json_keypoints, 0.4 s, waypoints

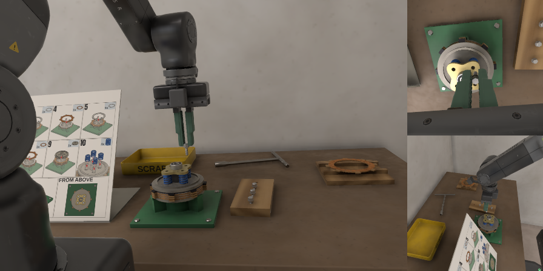R 464 -144 971, 0 0 -100, 0 -100 0, 8. Base. Camera -218 -307 1128, 96 17 -21, 16 -98 -8
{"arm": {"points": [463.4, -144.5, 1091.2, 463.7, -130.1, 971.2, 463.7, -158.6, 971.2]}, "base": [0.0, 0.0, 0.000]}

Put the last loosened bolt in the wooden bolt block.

{"arm": {"points": [503.3, -207.6, 1085.2, 503.4, -197.2, 965.2, 503.4, -217.7, 965.2]}, "base": [-0.1, 0.0, 0.000]}
